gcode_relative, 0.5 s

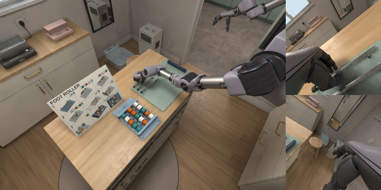R 487 -386 1201, 0 0 -100, 100 0 0, 96, tips 15 -12 123, 26 105 124, 5 106 125, -16 106 122, -40 102 103. L 668 243 878, 0 0 -100, -99 -17 0, 19, tips 15 -29 124, 22 -64 125, 5 -64 125, -11 -40 66, -27 -38 59. Base. Camera 11 747 1837, 45 -37 -81, -63 -78 0

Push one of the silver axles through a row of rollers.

T2 G91 G1 X-0.5 Y-1.0 Z0.7 A0.0 B0.0 C0.0 S11.5
T2 M100 (thumb) -0.1 -5.0 0.0
T2 M100 (index) 0.1 4.1 0.0
T2 M100 (middle) 0.0 5.1 0.0
